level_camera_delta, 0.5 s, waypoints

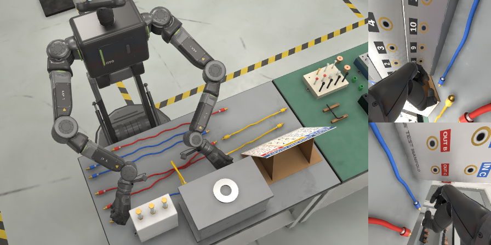R -307 1699 490, -64 71 -30, 42 0 -91, 12, tips 18 28 106, 17 66 108, 6 44 75, -10 41 66, -21 39 59. L 186 1698 740, 64 71 30, -42 0 91, 12, tips 18 -28 106, 18 -66 107, 7 -43 75, -10 -40 66, -21 -39 59. Base. Camera 1745, -1 87 49, 100 1 0

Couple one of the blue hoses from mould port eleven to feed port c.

R500546499500500500501t500500501i499500500m500500500l500500499 L503547493500499499501t500500500i500500500m500500500r500500500l501500499 B500500500
